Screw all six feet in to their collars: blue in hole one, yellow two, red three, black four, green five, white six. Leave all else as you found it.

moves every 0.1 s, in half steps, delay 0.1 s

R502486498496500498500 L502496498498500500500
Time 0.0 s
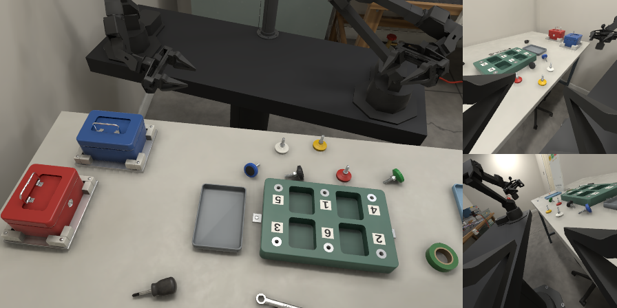C550 R476659451594525476473507404066 L609638430419532450454518587066

L502494500498504498500
L504488500497512494500
L506482497495524488500
L509474493490536483500
L511470487488546477500
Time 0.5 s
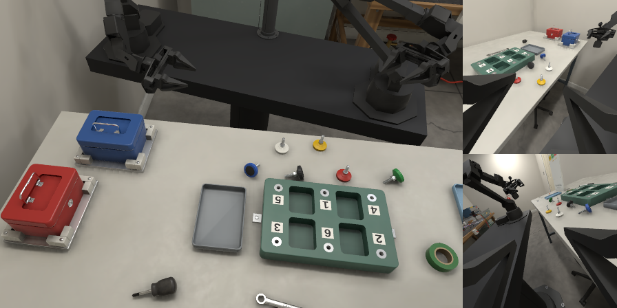C550 R476659451594525476473507404066 L609638431418534454458520589066

L506468479484554473500
L499468470481560472500
L491470463479562472500
L480474456479564472500
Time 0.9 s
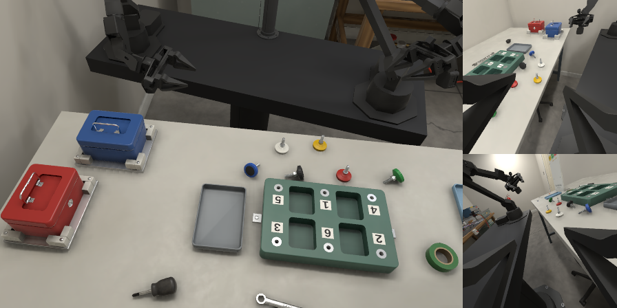C550 R476659451594525476473507404066 L609634429413542473485530594066

L470478450478564474500
L457482446478566474500
L445486443476568474500
L428492440474570474500
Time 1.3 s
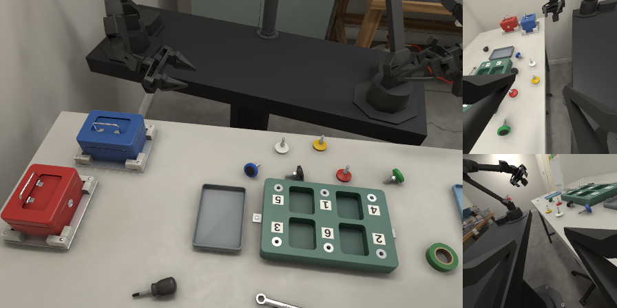C550 R476659451594525476473507404066 L606631423415553497522539589066

L417500441474572474494
L401508442471574472500
L388518442469576473500
L373528443467578471500
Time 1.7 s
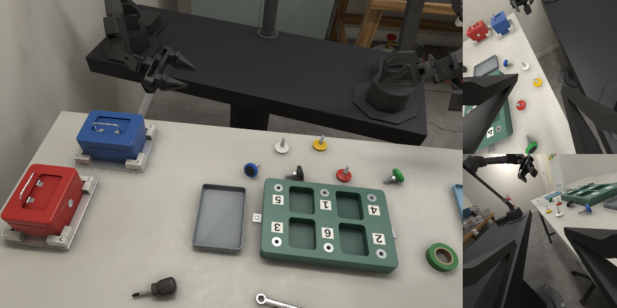C550 R476659451594525476473507404066 L595631414427565520557543570060

L361536444465580469500
L351546445463580467500
L345554445461578467500
L342560444459576467500
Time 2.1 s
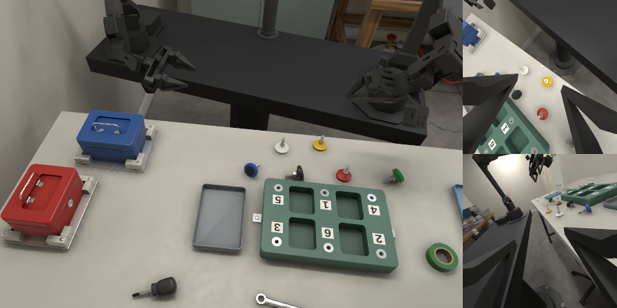C550 R476659451594525476473507404066 L579636407447578533583541538060

L344562443459572469500
L348564439457568472500
L352566435458564474500
L354568433458560478500
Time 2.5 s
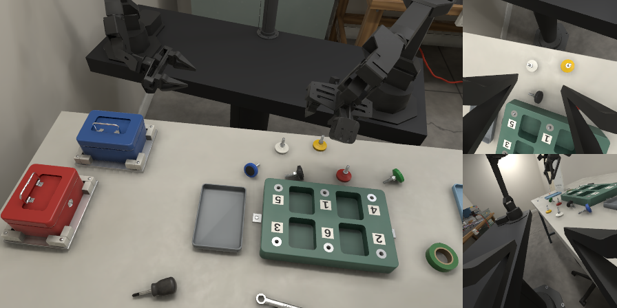C550 R476659451594525476473507404066 L553647397478593530596525490060

L356568432458556482500
L366564439461550485500
L379556450463544491500
L402548462469536495500
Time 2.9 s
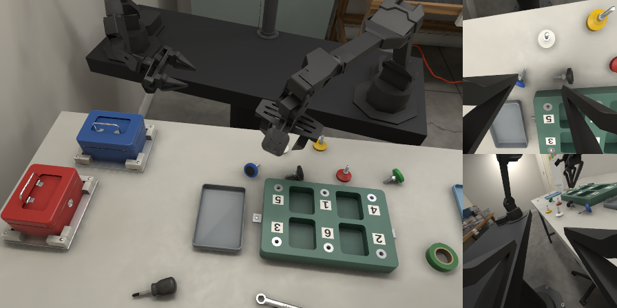C550 R476659451594525476473507404066 L532659387497599513590509458060

L423540471476526500500
L452534480484518499500
L477530490492510499500
L490520497
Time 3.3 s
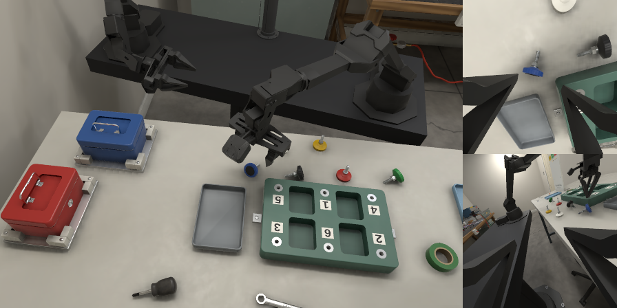C550 R476659451594525476473507404066 L520668383501600501582499443060

L494508499
hold
hold
L498490502
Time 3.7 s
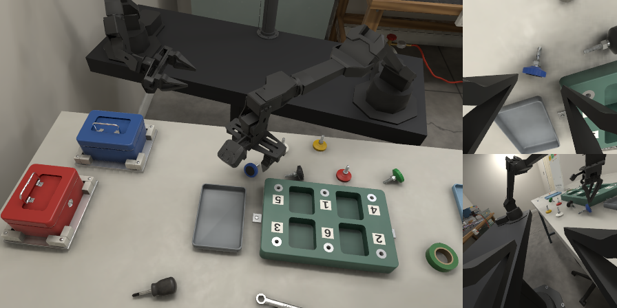C550 R476659451594525476473507404066 L519672382502600500581498441060

L494482505498500504500
L491476509497498508500
L487490513497496512500
L485508513497496512500
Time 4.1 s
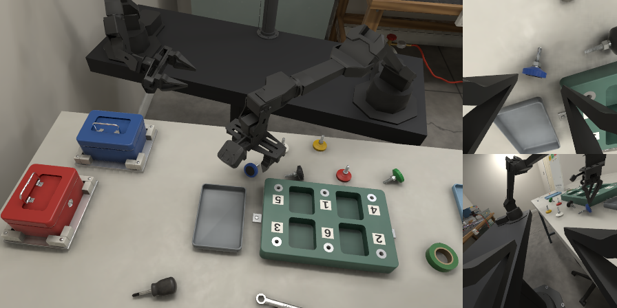C550 R476659451594525476473507404066 L519673382502600500581498442060

L487524509499496510500
L493532507499498506500
L494526505
L496518502500498504460
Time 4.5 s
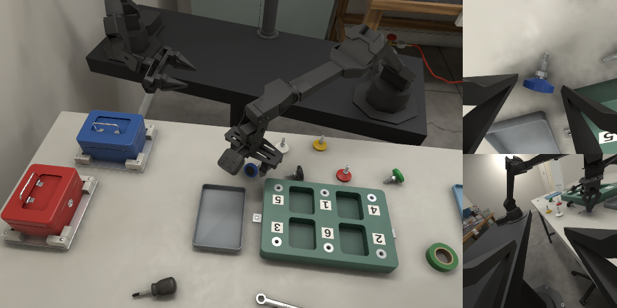C550 R476659451594525476473507404066 L518681384501600501582500443060

L494506503500500504460
L496498502500500502460
L496498500500500502490
L498498500500500502490
L498496500500500502490
hold
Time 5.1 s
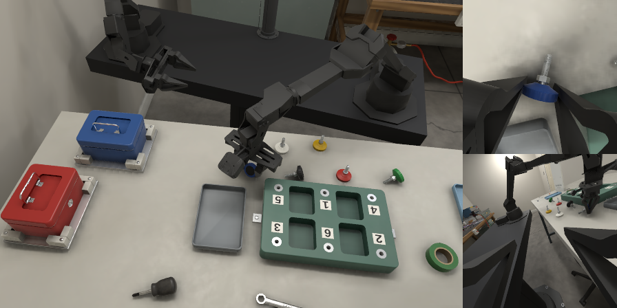C550 R476659451594525476473507404066 L517684384500600502582501443036

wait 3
L494460501497504506500
L490424501493510511500
L495404507491524513500
L497386514489542515500
L502376526487566517500
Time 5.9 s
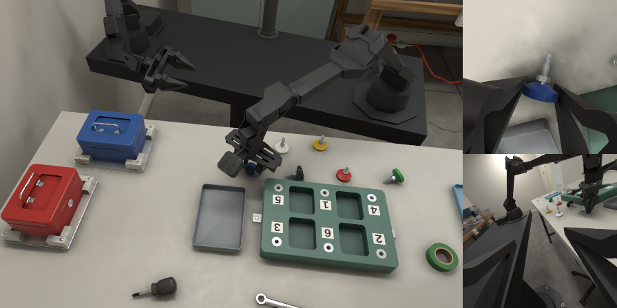C550 R476659451594525476473507404066 L518683385500600502580501440036

L505380536485582515500
L506394544485594515500
L508410549485598513500
L511426551485602511500
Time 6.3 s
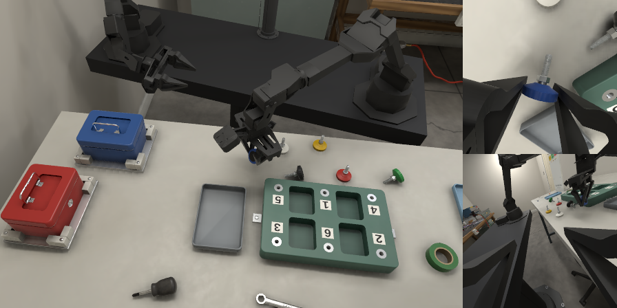C550 R476659451594525476473507404066 L519673389496600500550502414036

L513440553487602509500
L513454553489602507500
L513466551490600505500
L510482549492598505500
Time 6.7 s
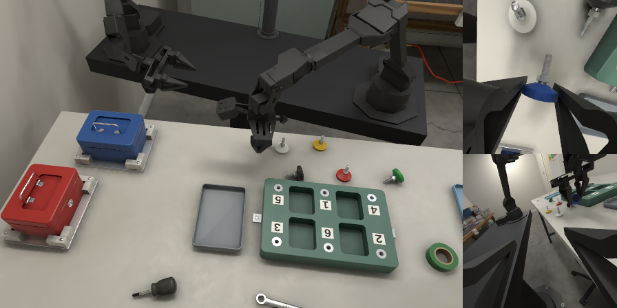C550 R476659451594525476473507404066 L522670397495600499496499400036

L510498543494594503500
L509526535498582500500
L508548527502566496500
L504550518502546496500
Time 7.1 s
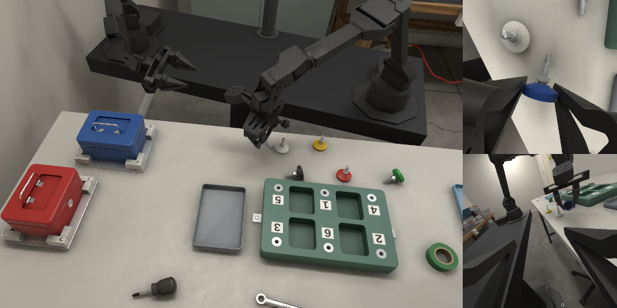C550 R476659451594525476473507404066 L524674403497600501452499412036

L503548512
L501538508502514498500
L500522504500506500500
L500510502
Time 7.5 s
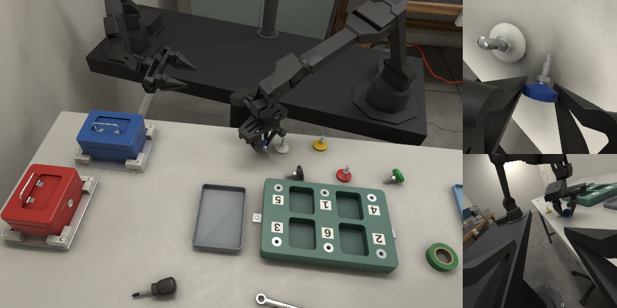C550 R476659451594525476473507404066 L525683406500600502431502427036

hold
L498500500
hold
L498500500500502502512
hold
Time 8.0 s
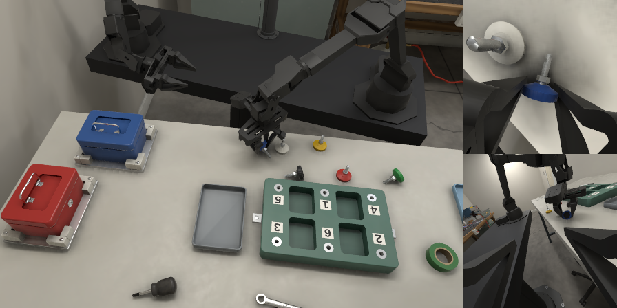C550 R476659451594525476473507404066 L525684406500600502431502428036

hold
hold
L500496500498500500500
L500492498493500495500
L502488496485498487500
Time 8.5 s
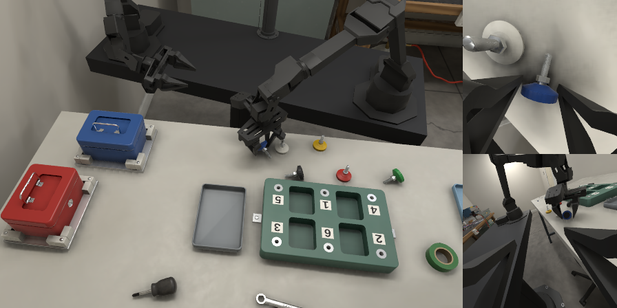C550 R476659451594525476473507404066 L525685406500600502430501428048

L501488494474498476500
L501488492463500467500
L499488492452502460500
L499486490448502456500
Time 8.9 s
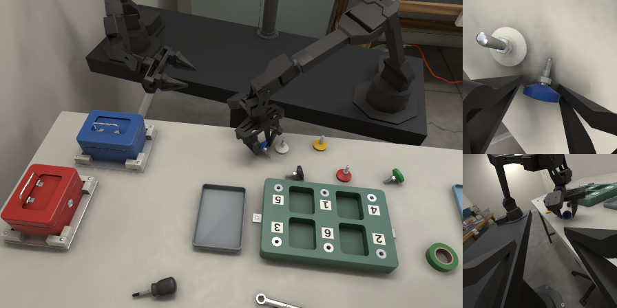C550 R476659451594525476473507404066 L526684406513599490431502428048

L497484490446502457500
L497482490450502460500
L495482492455502466500
L495482494461500469500
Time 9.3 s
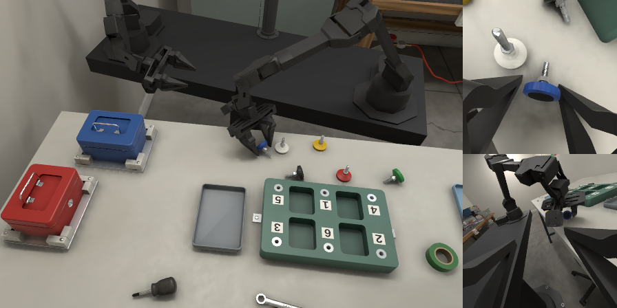C550 R476659451594525476473507404066 L527684405535587465431499428048

L495482494466500475500
L493482495472500480500
L493484495479500488500
L492484497485500493500
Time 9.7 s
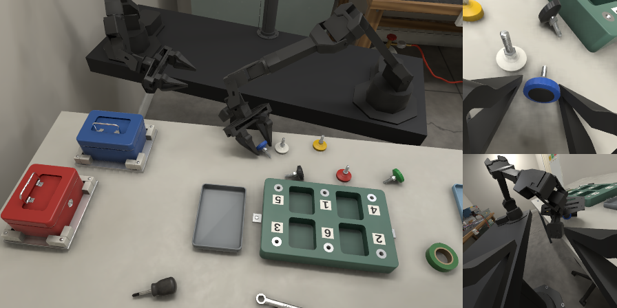C550 R476659451594525476473507404066 L528683404547574452430498428048

L492484497490500497500
hold
hold
hold
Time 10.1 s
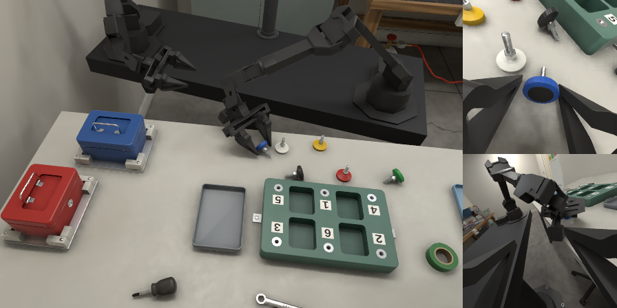C550 R476659451594525476473507404066 L528683404550570449430498428048

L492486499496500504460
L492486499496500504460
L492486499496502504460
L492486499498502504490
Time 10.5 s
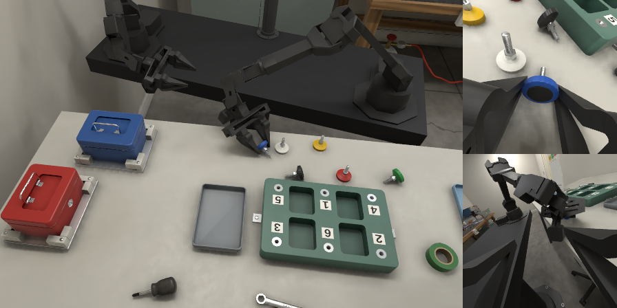C550 R476659451594525476473507404066 L528683404550570449430497428036

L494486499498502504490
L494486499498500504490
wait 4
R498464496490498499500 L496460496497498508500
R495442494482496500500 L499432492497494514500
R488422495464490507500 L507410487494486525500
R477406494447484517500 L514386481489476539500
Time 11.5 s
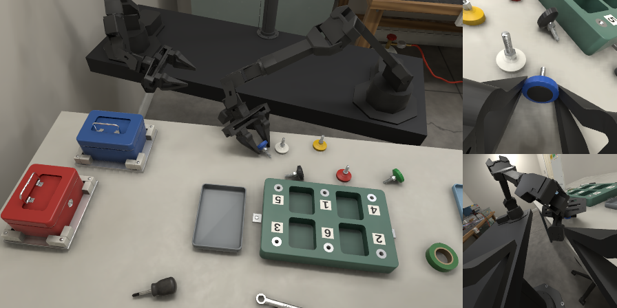C550 R476658452594526477475505403066 L528683404550570449431497428036

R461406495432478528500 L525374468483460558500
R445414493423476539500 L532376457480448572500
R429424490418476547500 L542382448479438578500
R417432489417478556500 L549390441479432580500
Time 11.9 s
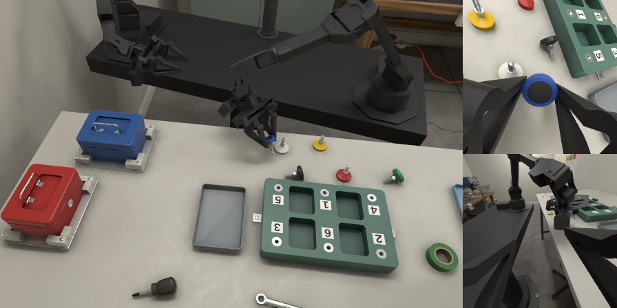C550 R470649452592534479488474404066 L531671400542578453451476416037

R405438488417478559500 L553398439481430578500
R398440487419480563500 L555406437481426578500
R390442488422480567500 L557412435483424576500
R388444486426480569500 L557418435482422574500
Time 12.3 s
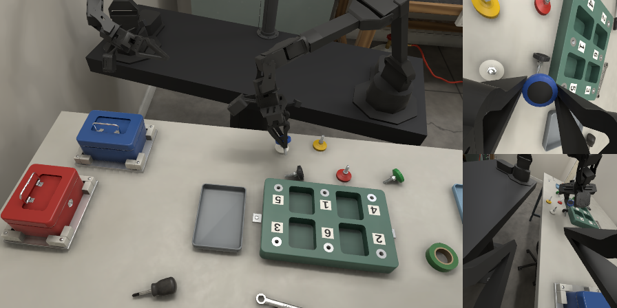C550 R457644451581553474514439422066 L539661391528587459498458409037

R385444488430480572500 L556422433484422572500
R382446486432480576500 L558426433484420570500
R378446487437480580500 L560432432484418570500
R378446487441480583500 L560438432486418567500
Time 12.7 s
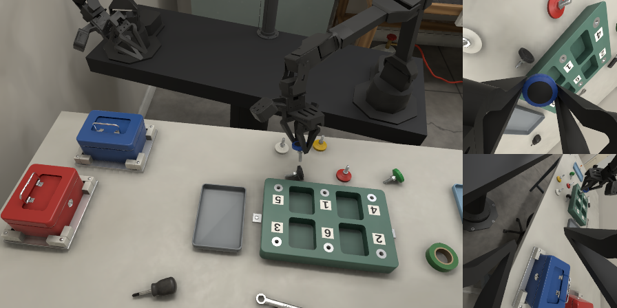C550 R440640450561570463549430448066 L547656381514591462550460423037

R376444487447480585500 L558444433488416567500
R375442489452480589500 L557452435490416565500
R373440489458480590500 L553464439491416563500
R373438491464480592500 L549480443493418559500
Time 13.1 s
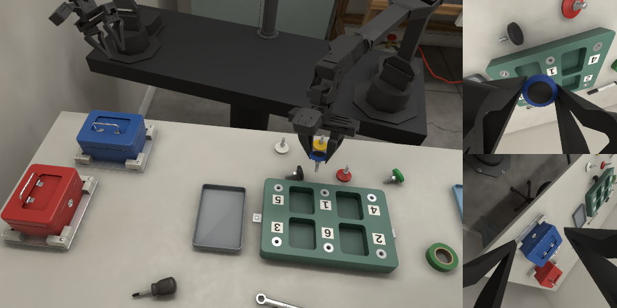C550 R421636449532581451582450471066 L555653371502592462588480456037

R377438493469482585500 L540508454498428548500
R387436496475484577500 L529534465501440538500
R410442500483488558500 L520542476502460526500
R434450502487494539500 L511542487501476514500
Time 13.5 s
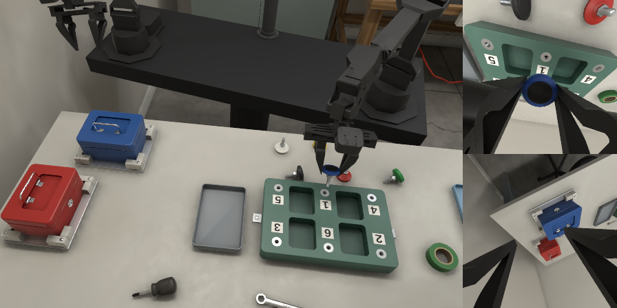C550 R403631448501583444598488485066 L561657364495592462600503493037

R460458502 L507536493
R478466502 L506524495
hold
L504504496
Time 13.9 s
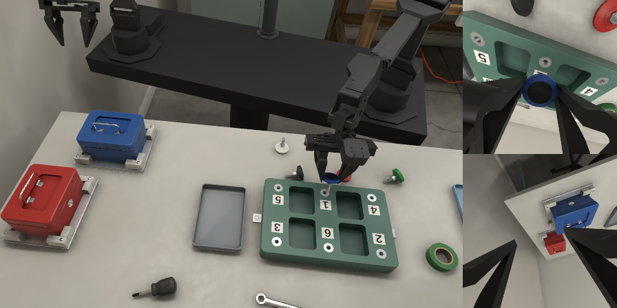C550 R397629448493582443599499487066 L562663363494592462600507500037

hold
hold
L502468496496500504500
L502446496
L502444496506498503500
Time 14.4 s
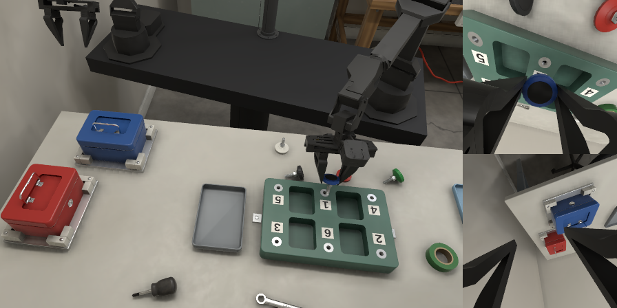C550 R397629448493582443599500487066 L562663363494592462600507500037

L499446494516498501500
L497452494526496500500
L496468496536498499500
L494478499540500500500
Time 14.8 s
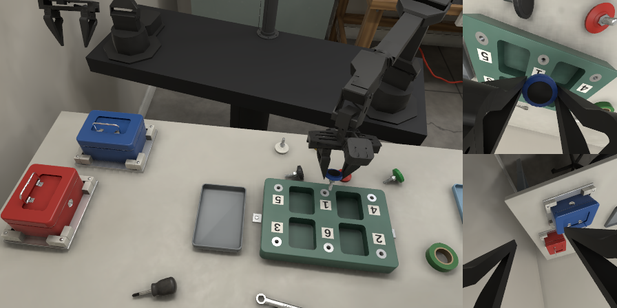C550 R397629448493582443599500487066 L563659363495595470600506501037

L494480501540502502500
L496486500534504503500
L496494498528504504500
L498510498518502504500
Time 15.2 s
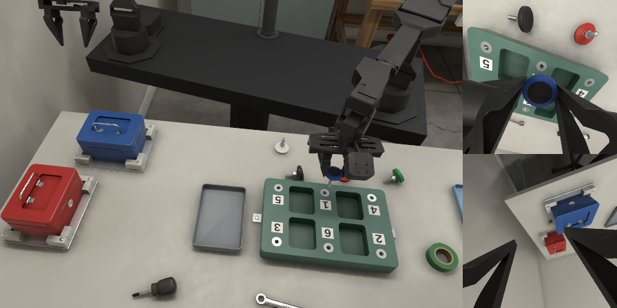C550 R397629448493582443599500487066 L562658364496600492600504502037

L500520498510500503500
L500520498504500502500
L500514498
hold
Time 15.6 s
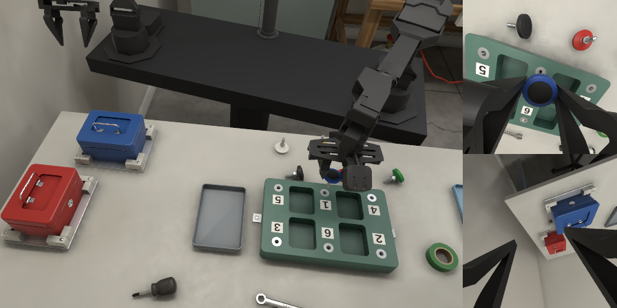C550 R397629448493582443599500487066 L562661364496600501600504501037

L500504498500500502500
hold
hold
L498502496
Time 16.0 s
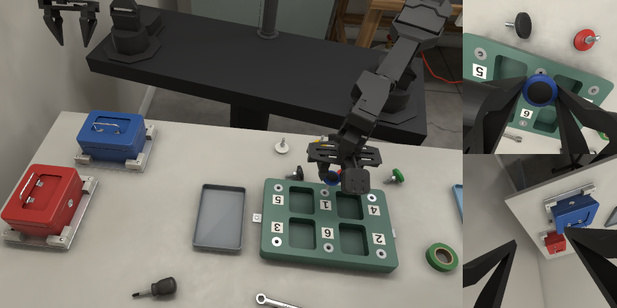C550 R397629448493582443599500487066 L562662364496600502600504501037

L495506492500500500500
L495506492
hold
hold
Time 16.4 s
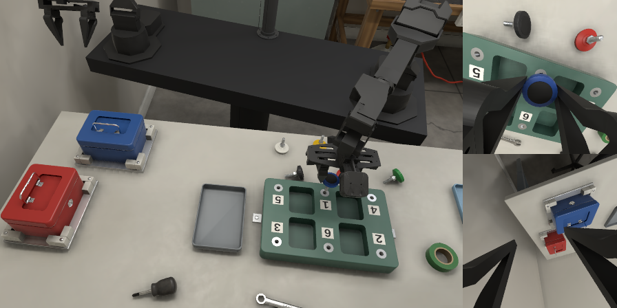C550 R397629448493582443599500487066 L562665364496600503600504501037

hold
hold
L497494494498500502500
L500502496500500500500
L500508498
